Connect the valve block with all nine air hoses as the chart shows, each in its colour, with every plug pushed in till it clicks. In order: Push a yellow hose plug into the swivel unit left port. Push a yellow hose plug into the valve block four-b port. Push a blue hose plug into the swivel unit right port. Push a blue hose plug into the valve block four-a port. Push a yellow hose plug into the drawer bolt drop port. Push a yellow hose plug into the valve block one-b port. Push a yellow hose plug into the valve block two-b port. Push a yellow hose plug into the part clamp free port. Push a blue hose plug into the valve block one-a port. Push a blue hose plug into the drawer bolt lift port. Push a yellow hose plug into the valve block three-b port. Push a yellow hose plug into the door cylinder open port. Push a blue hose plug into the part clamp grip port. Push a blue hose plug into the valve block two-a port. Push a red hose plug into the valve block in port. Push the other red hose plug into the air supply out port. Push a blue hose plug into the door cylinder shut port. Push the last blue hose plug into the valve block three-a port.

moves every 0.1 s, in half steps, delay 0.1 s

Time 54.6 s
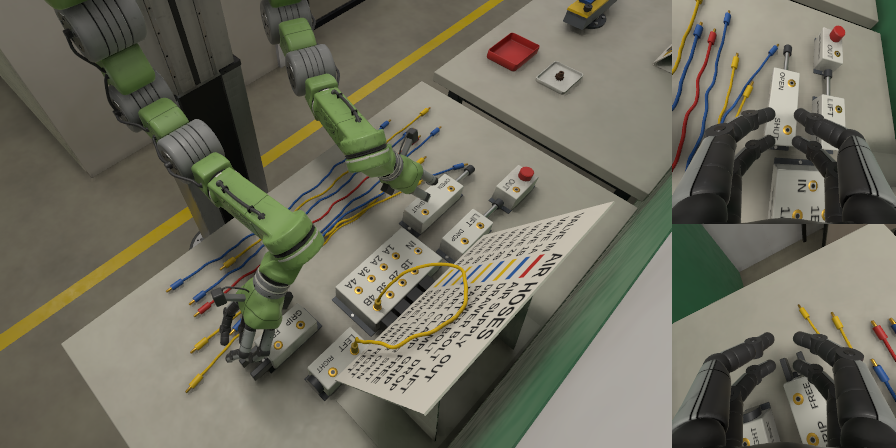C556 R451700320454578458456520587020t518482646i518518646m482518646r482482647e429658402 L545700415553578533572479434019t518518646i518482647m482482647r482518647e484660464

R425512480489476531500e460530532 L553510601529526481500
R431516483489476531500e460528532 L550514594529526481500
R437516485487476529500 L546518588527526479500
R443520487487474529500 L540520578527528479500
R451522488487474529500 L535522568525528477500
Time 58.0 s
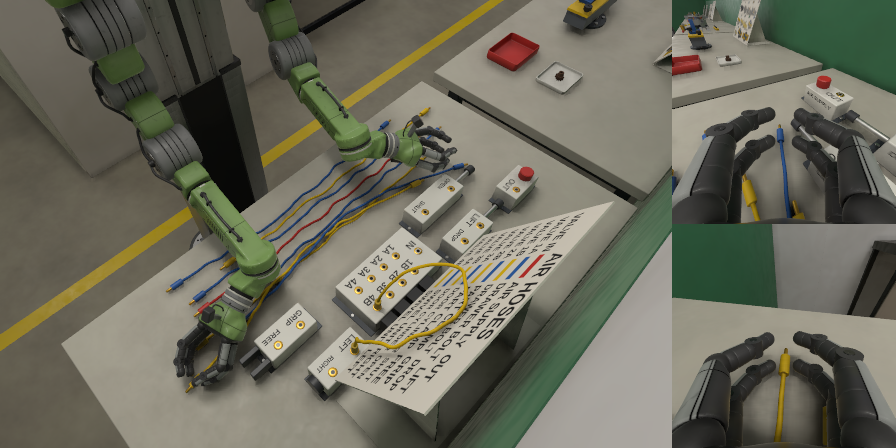C556 R428725315452534419414500551020t518482646i518518646m482518646r482482647e410680422 L566711449591534521523500403019t518518646i518482647m482482647r482518647e470679502

R498506502
hold
hold
Rt500502500i500498500m500498500r500502500
Rt500504500i500495500m500495500r500505500
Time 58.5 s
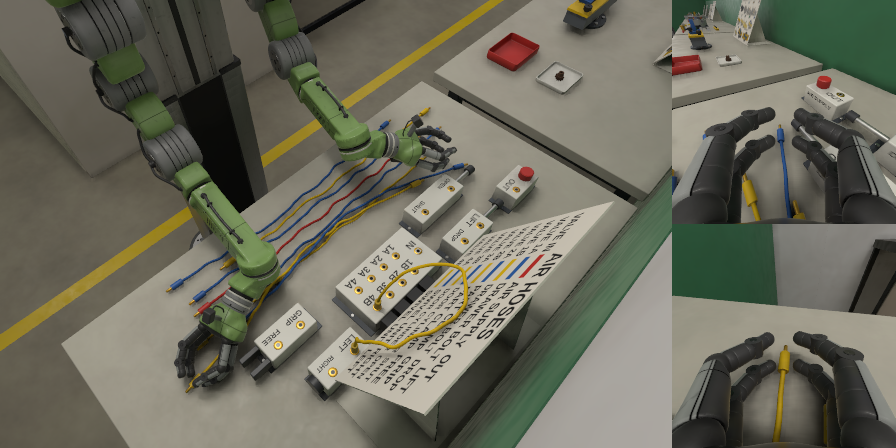C556 R428726315452534419414500551020t518482646i518518646m482518646r482482647e410680421 L566711450591534521523500403019t518518646i518482647m482482647r482518647e470679502

Rt500504500
Rt500504500i500495500m500495500r500505500
Rt500504500i500495500m500494500r500505500
Rt500504500i500495500m500494500r500505500
Rt500504500i500495500m500498499r500501499
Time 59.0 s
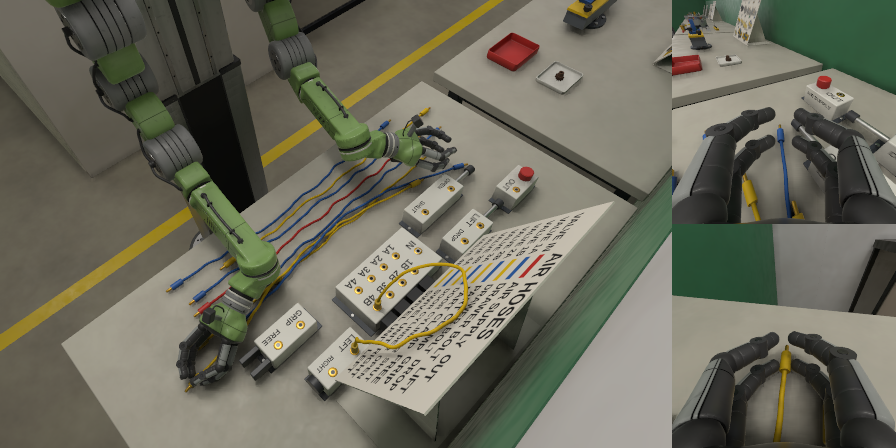C556 R428726315452534419414500551007t518488646i518512647m482515647r482487647e410680421 L566711450591534521523500403019t518518646i518482647m482482647r482518647e470679502

Rt500504500i500495500m500499499r500500499
Rt500504500i500495500
Rt500504500i500496500
Rt500502499i500497498m500494498r500505498
Rt500500499i500498498r500505499
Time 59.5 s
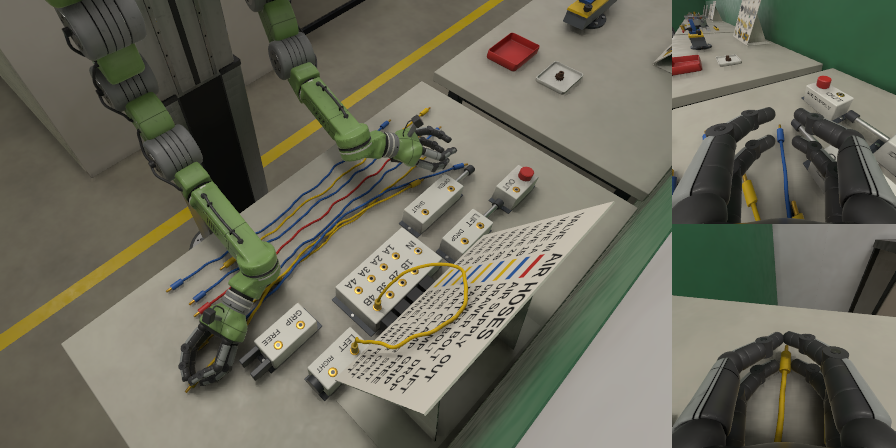C556 R428726315452534419414500551000t518493647i518507647m482515647r482487647e410680421 L566711449591534521523500403019t518518646i518482647m482482647r482518647e470679502

Rt500498499i500501499m500494499r500504499
Rt500497500i500503500r500502500
hold
Rm500494499r500503500
Rm500493499
